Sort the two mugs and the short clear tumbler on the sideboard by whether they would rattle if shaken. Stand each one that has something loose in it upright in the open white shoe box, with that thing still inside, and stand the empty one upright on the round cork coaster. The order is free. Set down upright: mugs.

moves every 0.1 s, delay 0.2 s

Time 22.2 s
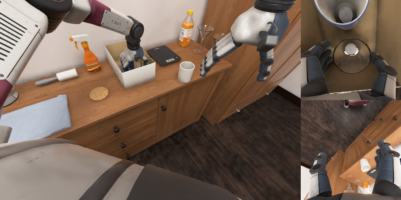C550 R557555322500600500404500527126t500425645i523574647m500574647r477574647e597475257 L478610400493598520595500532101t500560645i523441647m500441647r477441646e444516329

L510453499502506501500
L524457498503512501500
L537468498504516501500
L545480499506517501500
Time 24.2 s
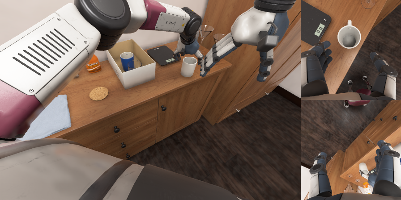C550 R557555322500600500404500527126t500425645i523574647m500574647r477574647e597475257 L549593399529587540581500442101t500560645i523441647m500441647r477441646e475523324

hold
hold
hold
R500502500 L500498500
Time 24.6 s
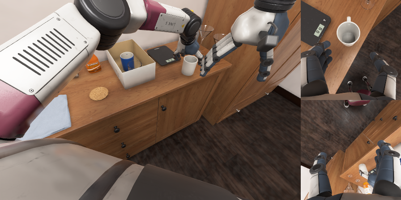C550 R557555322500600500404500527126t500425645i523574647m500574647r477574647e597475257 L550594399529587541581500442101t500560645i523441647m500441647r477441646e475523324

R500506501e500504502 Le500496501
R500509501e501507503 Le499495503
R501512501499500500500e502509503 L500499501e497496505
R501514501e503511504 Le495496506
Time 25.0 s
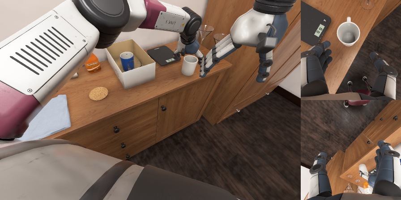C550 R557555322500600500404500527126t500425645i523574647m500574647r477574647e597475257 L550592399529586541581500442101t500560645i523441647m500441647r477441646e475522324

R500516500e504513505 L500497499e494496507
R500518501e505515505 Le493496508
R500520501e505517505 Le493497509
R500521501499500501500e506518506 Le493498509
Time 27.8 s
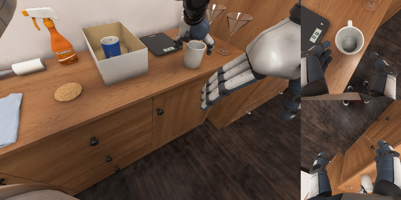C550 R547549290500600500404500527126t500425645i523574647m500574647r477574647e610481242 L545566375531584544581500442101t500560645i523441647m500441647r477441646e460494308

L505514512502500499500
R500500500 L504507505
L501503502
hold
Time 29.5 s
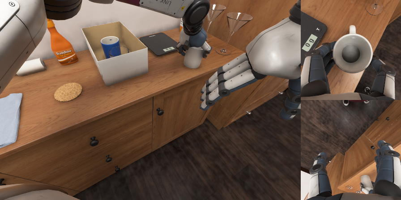C550 R547549290500600500404500527126t500425645i523574647m500574647r477574647e610481242 L548574382533582546581500442073t500549645i523461647m500458647r477462646e465504311

Lt500477498i500513499m500514499r500512498
Li500512498
L501496499t500476497i500515498m500516498r500514498
L500488499
L500475500m500516498
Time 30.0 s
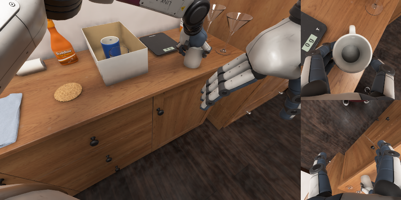C550 R547549290500600500404500527126t500425645i523574647m500574647r477574647e610481242 L548574382533582546581500442071t500547645i523462647m500458647r477463647e465504311

L500464500i500514498e499486494
L500463500e499486493
L500470500
L499482500
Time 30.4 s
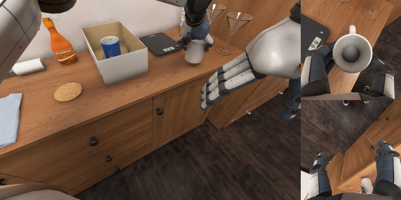C550 R547549290500600500404500527126t500425645i523574647m500574647r477574647e610481242 L548565382533582546581500442071t500547645i523462647m500459647r477464647e465500310

hold
L500497500
hold
hold
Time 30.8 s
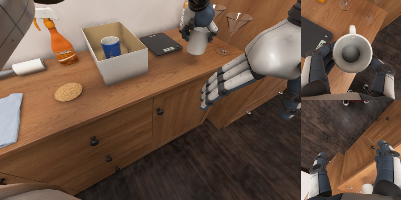C550 R548550290500600500404500527126t500425645i523574647m500574647r477574647e610481242 L548557382533582546581500442071t500547645i523462647m500459647r477464647e464498309

hold
hold
L498490499
L494479498
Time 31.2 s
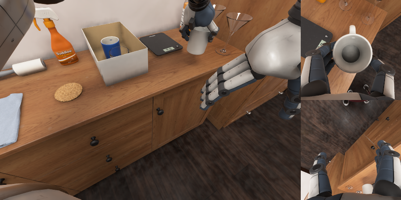C550 R548550290500600500404500527126t500425645i523574647m500574647r477574647e610481242 L548556382533582546581500442071t500547645i523462647m500459647r477464647e465498309

L483470494
L470469489
L459474485
L452482482
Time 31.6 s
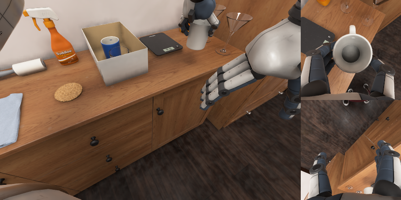C550 R547550290500600500404500527126t500425645i523574647m500574647r477574647e610481242 L545549381533582546581500442071t500547645i523462647m500459647r477464647e461493308

L449490481e440489496
L447495481e434503500
L447498481e434514502
L447498481e437521501
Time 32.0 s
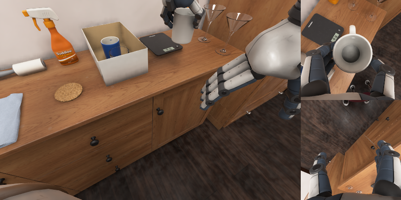C550 R548550290500600500404500527126t500425645i523574647m500574647r477574647e610481242 L526541374533582547581500442071t500547645i523462647m500459647r477464647e439484304

L447497481e438525497
L447499481e441532496
L447499482e444535493
Re500500500 L446499481e448538489
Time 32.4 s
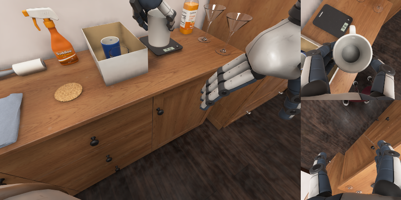C550 R547550290500600500404500527126t500425645i523574647m500574647r477574647e610481242 L504540365533582547581500442071t500547645i523462647m500459647r477464647e412491304

L446498481e452535484
L447499481e456533480
L447499482e458527474
L446499481e460523469
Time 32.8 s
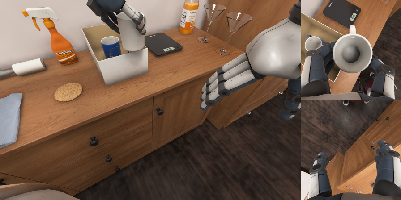C550 R547550290500600500404500527126t500425645i523574647m500574647r477574647e610481242 L481539357533582547581500442071t500547645i523462647m500459647r477464647e390506299

L447499481e464525467
L447499481e467527466
L447499481
L447502480
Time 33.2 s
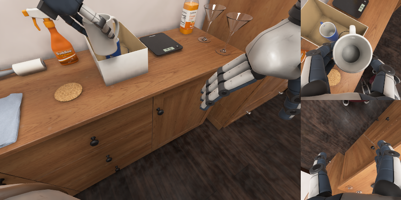C550 R548550290500600500404500527126t500425645i523574647m500574647r477574647e610481242 L459539349533582547581500442071t500547645i523462647m500459647r477464647e373517286

L449510482
L451518483
L457528484
L464538487500500500500
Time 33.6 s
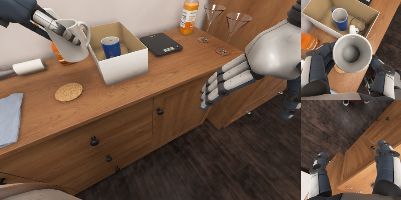C550 R548550290500600500404500527126t500425645i523574647m500574647r477574647e610482242 L440540342533582547581500442071t500547645i523462647m500459647r477464647e362528270

L475546491
L485548494
L493541497
L498532498
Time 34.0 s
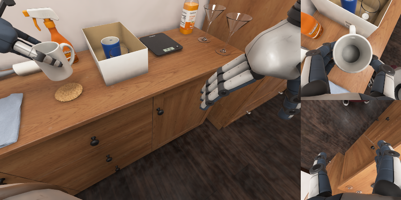C550 R548550290500600500404500527126t500425645i523574647m500574647r477574647e610482242 L422556336534582546581500441071t500547645i523462647m500459647r477464647e356540252

L499522499
L500514499
L500506499
L500501500
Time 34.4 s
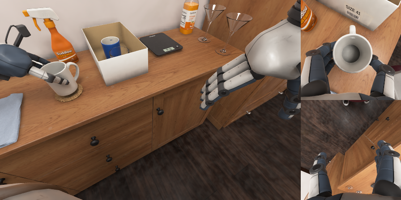C550 R548550290500600500404500527126t500425645i523574647m500574647r477574647e610481242 L420571335534582546581500441071t500547645i523462647m500459647r477464647e355543246

hold
hold
hold
R500500500 L500500500t500488499i500507499m500508499r500506499
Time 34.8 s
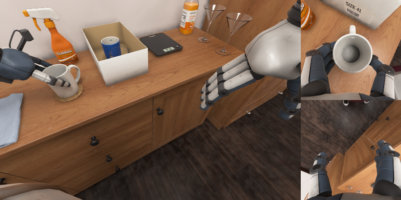C550 R548550290500600500404500527126t500425645i523574647m500574647r477574647e610481242 L420573335533582546581500441071t500547645i523462647m500459647r477464647e355544245

Lt500501500i500501500m500501500r500501500
Lt500501500i500498500m500498500r500498500
Lt500502500i500497500m500497500r500497500
Lt500503500i500496500m500496500r500496500
Lt500507500i500488500m500492500r500487500
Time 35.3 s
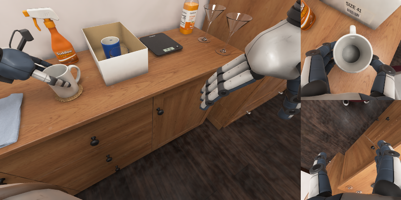C550 R548550290500600500404500527126t500425645i523574647m500574647r477574647e610481242 L420573335533582546581500441074t500549645i523461647m500458647r477463647e355544245

Lt500513500i500481500m500485500r500480500
Li500484500
Lt500506500
Lt500502500
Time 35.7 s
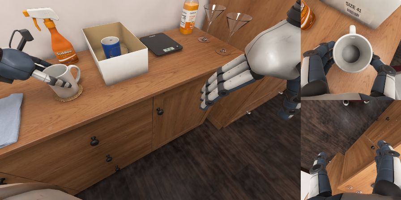C550 R548550290500600500404500527126t500425645i523574647m500574647r477574647e610482242 L420573335534582546581500441087t500555645i523451647m500450647r477452647e355544245

hold
hold
hold
hold
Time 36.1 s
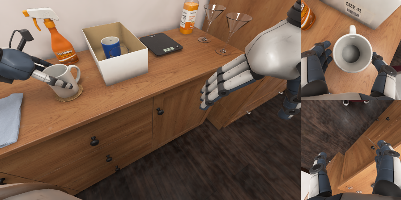C550 R548550290500600500404500527126t500425645i523574647m500574647r477574647e610481242 L420573335534582546581500441101t500560645i523441647m500441647r477441647e355544245

L500496500
L500488500
L500478500
L500469500
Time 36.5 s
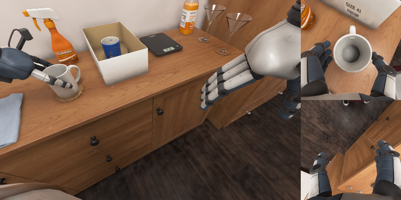C550 R548550290500600500404500527126t500425645i523574647m500574647r477574647e610481242 L420571335533582546581500441102t500561645i523441647m500441647r477441647e355544245

L501461500
L501456500
L500456500
L500459500
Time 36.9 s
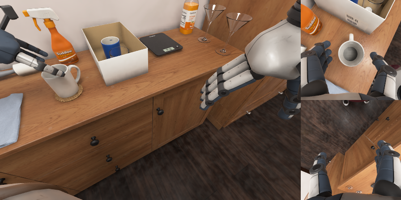C550 R548550290500600500404500527126t500425645i523574647m500574647r477574647e610481242 L420557335533582547581500442102t500561645i523441647m500441647r477441647e355542249

L500466501
L500476501
L500486500
L500494500
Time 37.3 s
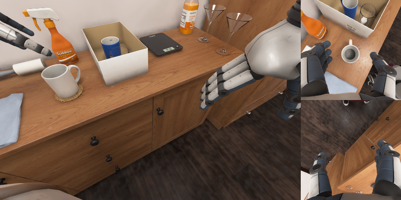C550 R548550290500600500404500527126t500425645i523574647m500574647r477574647e610481242 L420541335533582546581500442102t500561645i523441647m500441647r477441647e357537257

hold
hold
hold
hold
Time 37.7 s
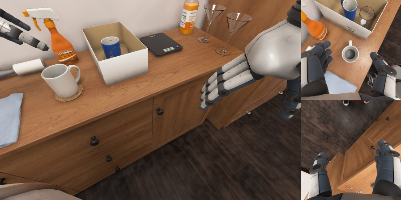C550 R548550290500600500404500527126t500425645i523574647m500574647r477574647e610481242 L420539335533582546581500442102t500561645i523441647m500441647r477441647e357536258

hold
hold
hold
hold
hold
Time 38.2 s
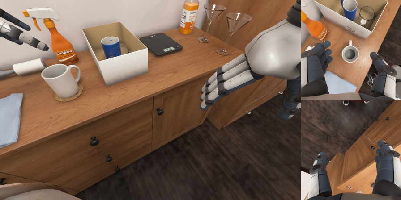C550 R548550290500600500404500527126t500425645i523574647m500574647r477574647e610481242 L420539335533582546581500442102t500561645i523441647m500441647r477441647e357536258

hold
hold
hold
hold
hold
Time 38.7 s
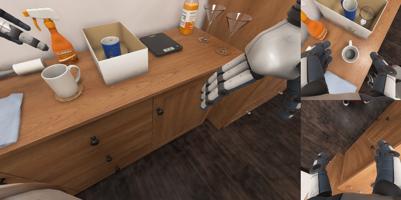C550 R548550290500600500404500527126t500425645i523574647m500574647r477574647e610481242 L420539335533582546581500442102t500561645i523441647m500441647r477441647e357536258

hold
hold
hold
hold
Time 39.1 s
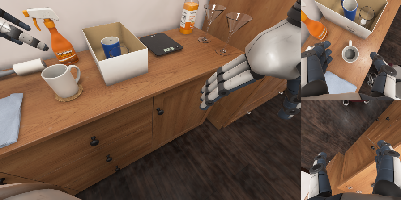C550 R548550290500600500404500527126t500425645i523574647m500574647r477574647e610481242 L420539335533582546581500442102t500561645i523441647m500441647r477441647e357536258

done
